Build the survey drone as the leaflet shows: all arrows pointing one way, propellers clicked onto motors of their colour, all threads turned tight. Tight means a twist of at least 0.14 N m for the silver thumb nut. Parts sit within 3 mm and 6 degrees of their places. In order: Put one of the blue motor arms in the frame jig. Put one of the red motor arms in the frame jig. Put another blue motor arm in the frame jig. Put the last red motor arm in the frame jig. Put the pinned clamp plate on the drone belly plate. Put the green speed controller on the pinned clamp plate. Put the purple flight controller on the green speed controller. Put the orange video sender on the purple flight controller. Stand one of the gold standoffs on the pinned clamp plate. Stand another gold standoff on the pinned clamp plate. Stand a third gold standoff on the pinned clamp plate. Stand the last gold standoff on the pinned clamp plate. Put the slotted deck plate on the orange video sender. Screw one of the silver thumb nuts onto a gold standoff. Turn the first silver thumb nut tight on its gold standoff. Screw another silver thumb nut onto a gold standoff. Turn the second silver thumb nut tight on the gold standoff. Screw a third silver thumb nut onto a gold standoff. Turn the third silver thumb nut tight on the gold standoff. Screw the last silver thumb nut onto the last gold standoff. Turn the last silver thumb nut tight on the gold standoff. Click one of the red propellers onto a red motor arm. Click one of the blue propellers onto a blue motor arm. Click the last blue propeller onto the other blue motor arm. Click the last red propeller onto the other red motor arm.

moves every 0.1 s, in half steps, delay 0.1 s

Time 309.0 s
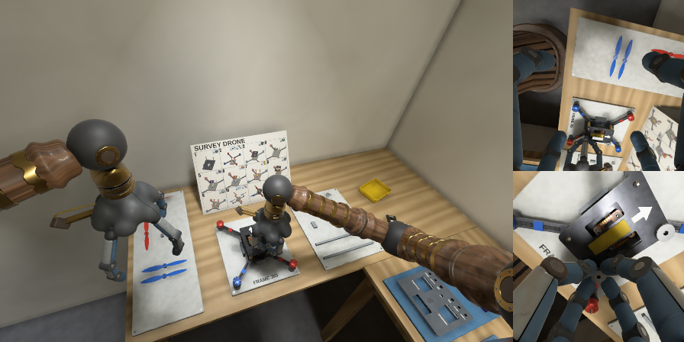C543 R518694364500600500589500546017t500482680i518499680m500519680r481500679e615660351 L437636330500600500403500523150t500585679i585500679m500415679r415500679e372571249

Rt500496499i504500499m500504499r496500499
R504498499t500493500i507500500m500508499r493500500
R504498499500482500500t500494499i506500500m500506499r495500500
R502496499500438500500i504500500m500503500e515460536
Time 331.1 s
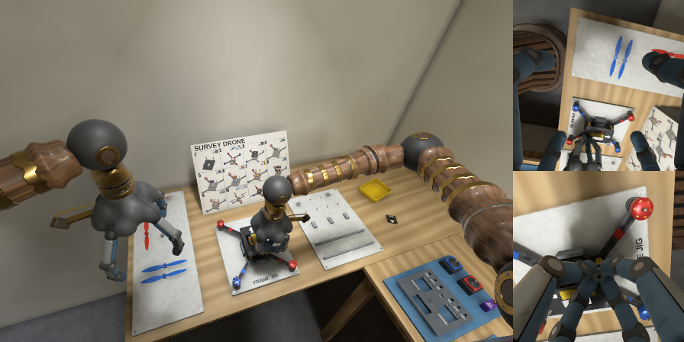C543 R518695364500600500425500434015t500483678i517499679m501518678r484500679e619606383 L437636330500600500403500523150t500585679i585500679m500415679r415500679e372571249

R502500499500598500500
R502500499500598500500
R502500499500598500500e505546484
R502500499500598500500
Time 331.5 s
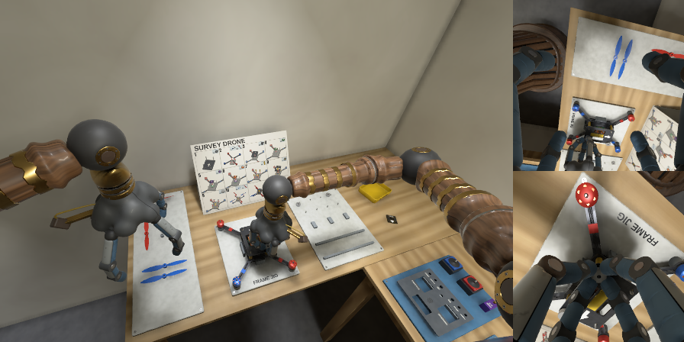C543 R518695364500600500400500503015t500483678i517499679m501517678r484500679e621616379 L437636330500600500403500523150t500585679i585500679m500415679r415500679e372571249

R499500498500598500500i487504493m498489494r513499493
R500500500500600500500e502550479
R502500499502600499500
R502500499502602499500
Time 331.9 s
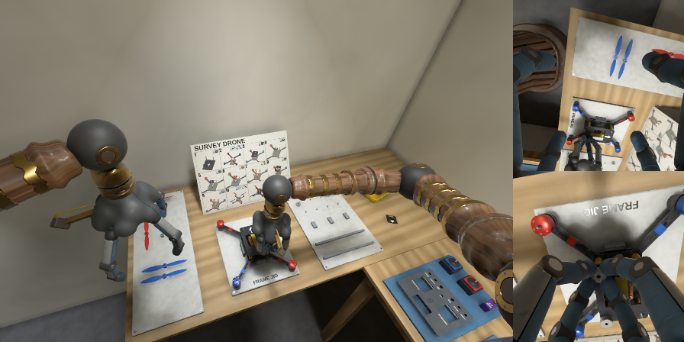C543 R518695364500600499430501571015t500483678i517499679m500517678r484499679e622627374 L437636330500600500403500523150t500585679i585500679m500415679r415500679e372571249

R500500500501602502500e500556470
R500500500501602502500
R502500499502602499500e490556467
R502500499502604499500
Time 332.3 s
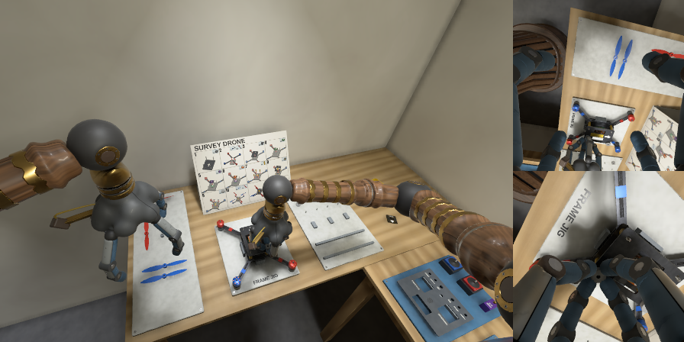C543 R518695364500600499501501600015t500483678i517500679m499517678r483499679e621640367 L437636330500600500403500523150t500585679i585500679m500415679r415500679e372571249

R500500500500606500500e487558460
R502500499501606502500
R502500499503604500500i489502494m501490495r513501493e482558456
R503498500502574499500t500503499i495501498m500496498r506500498e485532476
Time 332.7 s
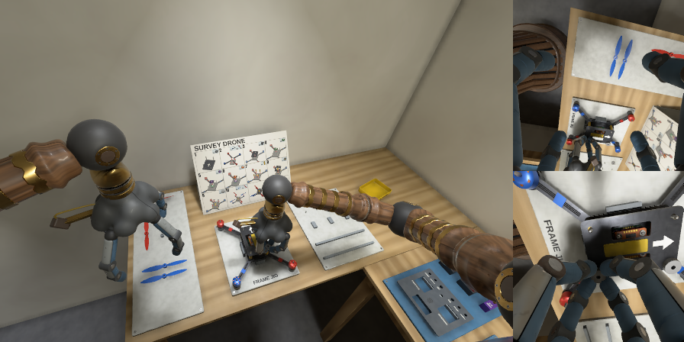C543 R518695364500600499573501569015t500483678i517500679m499518678r483499679e618654357 L437636330500600500403500523150t500585679i585500679m500415679r415500679e372571249

R503496500502530499500t500499500i501500500m500501500r499500500e496500501
hold
Rt500498500i502500500m500501500r498500500
R502498499500500500500t500498499i502500499m500502499r498500499
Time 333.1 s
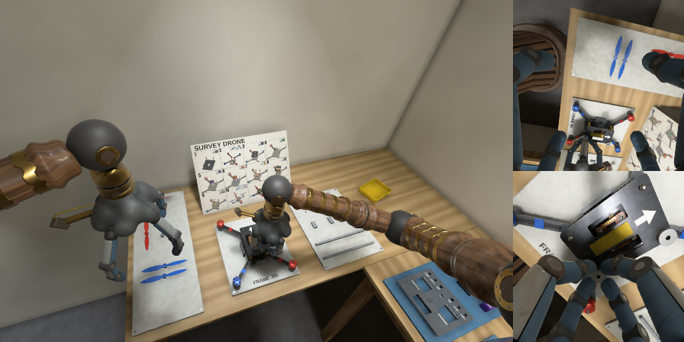C543 R518695364500600500587500550018t500482679i518500679m499519679r481499680e618654357 L437636330500600500403500523150t500585679i585500679m500415679r415500679e372571249

Rt500496500i504500500m500504500r497500500
Rt500495500i506500500m500505500r494500499
R503498498500474500500m501504500r495500499e508482517
R503498498500432500500m501502500r497501499
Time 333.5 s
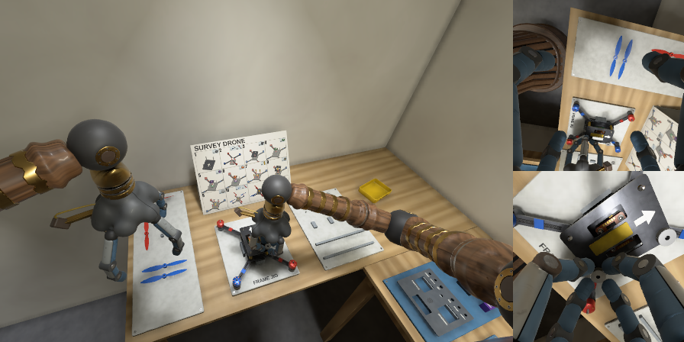C543 R518695364500600500586500552026t500477678i522500679m499523679r477499679e618652358 L437636330500600500403500523150t500585679i585500679m500415679r415500679e372571249

R502496499500404500500e516440545
R502498499498396501500
R503498500498398501500e513438540
R502498499498398501500
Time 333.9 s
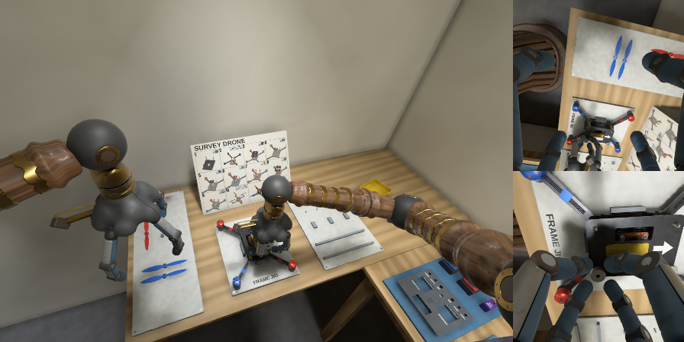C543 R518694364500600500530500595029t500476678i525500679m500524678r475500679e621639368 L437636330500600500403500523150t500585679i585500679m500415679r415500679e372571249

R502498499498398501500e504442535
R503498498498398501500
R504498499500398500500e502444529
R504498499500400500500
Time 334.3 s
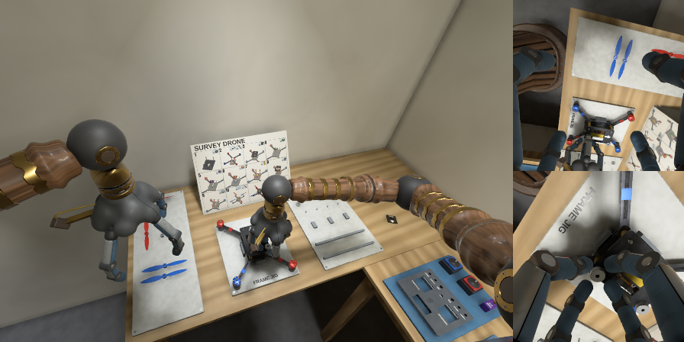C543 R518694364500600500454500589029t500476678i525500679m500524678r475500679e622626375 L437636330500600500403500523150t500585679i585500679m500415679r415500679e372571249

R502498499498402501500e495448524
R502498499498402501500
R503498500500402500500
R503498498500404500500e492452519
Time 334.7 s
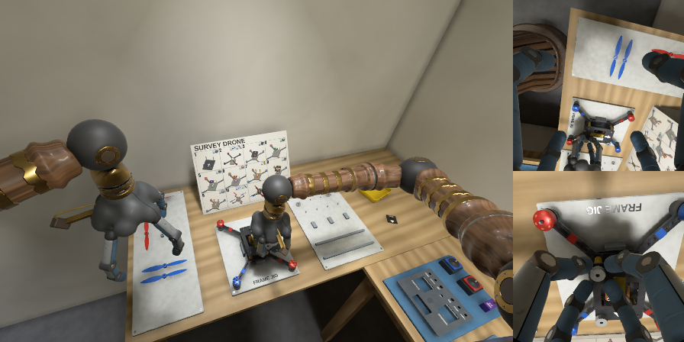C543 R518694364500600500405500532029t500476678i525500679m500524678r475500679e621616379 L437636330500600500403500523150t500585679i585500679m500415679r415500679e372571249

R503498498500404500500
R502498499500402500500
R502498499500402500500e488456514
R503498500500402500500
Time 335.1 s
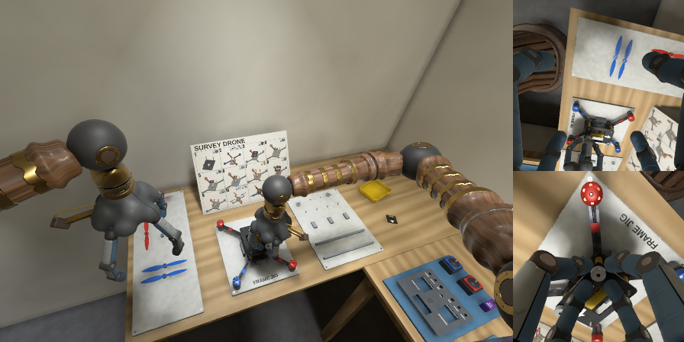C543 R518694364500600500409500459029t500476678i525500679m500524678r475500679e619605383 L437636330500600500403500523150t500585679i585500679m500415679r415500679e372571249

R503500498500402500500
R503500498500404500500e487462510
R503498498500404500500
R502496499498402501500
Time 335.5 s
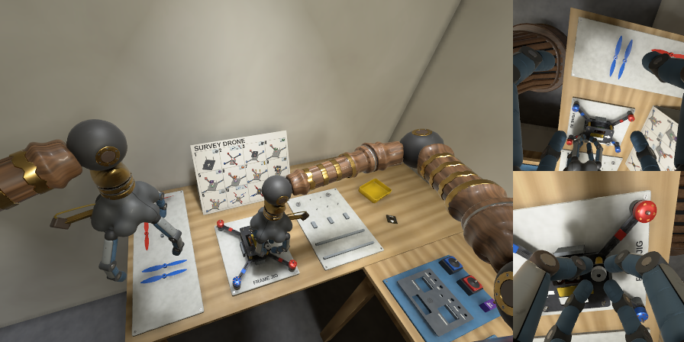C543 R518694364500600501461501408029t500476678i525500679m500524678r475500679e616596385 L437636330500600500403500523150t500585679i585500679m500415679r415500679e372571249

R503498500498402501500e488462507
R503498500500404500500
R503498498500404500500
R503500498500404500500e486468505
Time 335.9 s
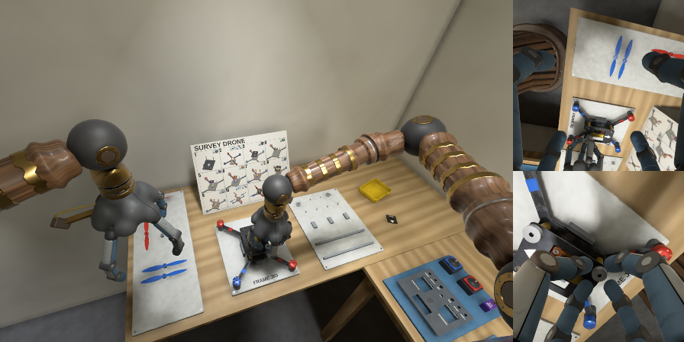C543 R518694364500600500534500406029t500476678i525500679m500524678r475500679e613588387 L437636330500600500403500523150t500585679i585500679m500415679r415500679e372571249

R502500499500404500500
R502500499500406500500
R503498500500408500500e490474503
R503500498498412501500
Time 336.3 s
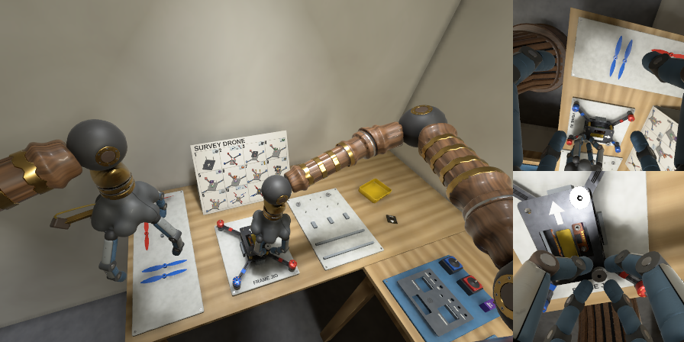C543 R518695364501600500588500453029t500476678i525500679m500524678r475500679e610582387 L437636330500600500403500523150t500585679i585500679m500415679r415500679e372571249

R503500498500442500500
hold
Rt500499501
R503498500498500501500
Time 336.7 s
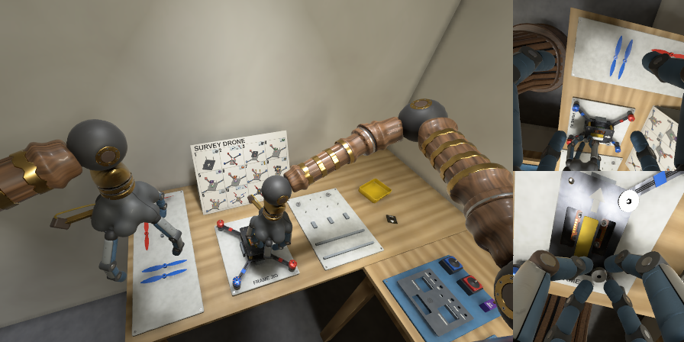C543 R518695364501600500599499486029t500476678i525500679m500524678r475500679e609580387 L437636330500600500403500523150t500585679i585500679m500415679r415500679e372571249

hold
hold
R503500498t500502500i498500500m500499500r502500500
R502502496t500505500i495500500m500496500r505500500
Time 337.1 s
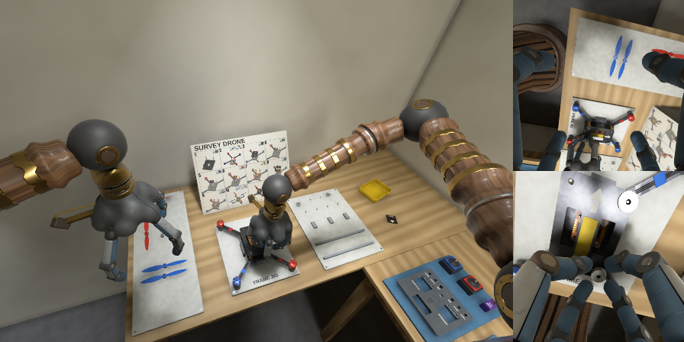C543 R518695364500600500599500486029t500476679i524500679m500524678r475500679e610580387 L437636330500600500403500523150t500585679i585500679m500415679r415500679e372571249

Rt500505500
R502500499500508500500t500505500i494500500m500496500r505500500
R503500500500540500500t500505500i494500500m500496500r505500500e500506500
R504500499501576502500t500505500i494500500m500496500r505500500
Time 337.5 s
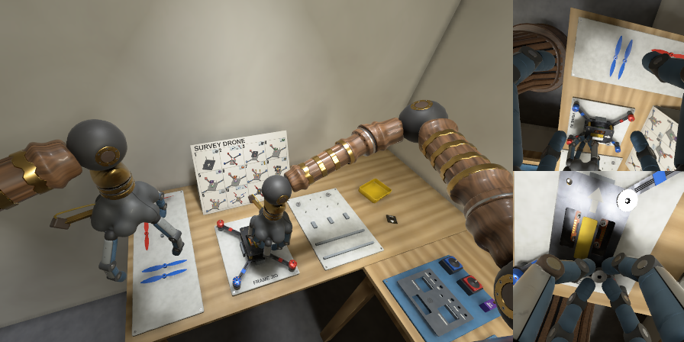C543 R518695364500600500596500473019t500482679i518499679m500520679r481500679e610581387 L437636330500600500403500523150t500585679i585500679m500415679r415500679e372571249

R503500498500592500500t500505500i500501500m501500500r505500500
R503502498500596500500t500504497i494502496m500494497r506499496
R503504498500596500500t500509494i485502491m499486492r513499492e509536496
R503502498500596500500t500513491i477502486m498479487r519498487
